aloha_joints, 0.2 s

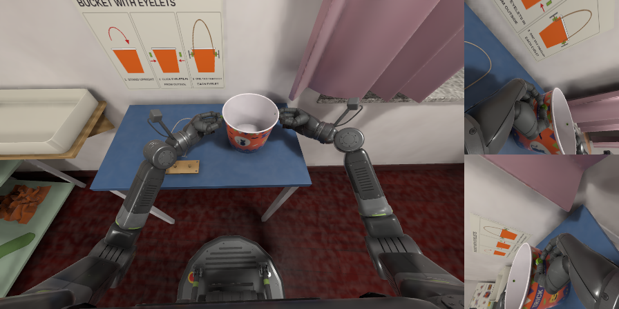R joints 24 33 -6 104 88 -47 58, 552 -160 113, 10 99 3, 94 -8 -32, 3, tips 17 34 106, 18 57 108, 6 45 63, -10 43 56, -22 42 51. L joints 24 17 -20 113 47 -40 86, 540 14 114, 19 -98 6, -93 -16 32, 3, tips 18 -33 107, 19 -57 108, 6 -45 63, -10 -43 56, -22 -41 51. Torso joints 174. Base. Head -2 47. Camera 158 -3 490, 54 -2 -84, -3 -100 0
[0.423, 0.289, -0.353, 1.970, 0.826, -0.698, 1.503, 0.03, 0.018, -0.033, 0.107, 0.019, -0.057, 0.108, 0.006, -0.045, 0.063, -0.010, -0.043, 0.056, -0.022, -0.041, 0.051, 0.422, 0.574, -0.109, 1.808, 1.535, -0.818, 1.018, 0.03, 0.017, 0.034, 0.106, 0.018, 0.057, 0.108, 0.006, 0.045, 0.063, -0.010, 0.043, 0.056, -0.022, 0.042, 0.051, 0.174, 0.000, 0.000, 0.000, -0.028, 0.822]

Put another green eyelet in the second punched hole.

[0.427, 0.279, -0.357, 1.969, 0.814, -0.703, 1.508, 0.00, 0.019, -0.042, 0.102, 0.020, -0.049, 0.103, 0.006, -0.045, 0.062, -0.010, -0.043, 0.056, -0.022, -0.041, 0.051, 0.422, 0.570, -0.115, 1.815, 1.525, -0.813, 1.027, 0.00, 0.017, 0.043, 0.101, 0.020, 0.048, 0.103, 0.007, 0.044, 0.063, -0.010, 0.044, 0.056, -0.022, 0.042, 0.051, 0.174, 0.000, 0.000, 0.000, -0.027, 0.820]
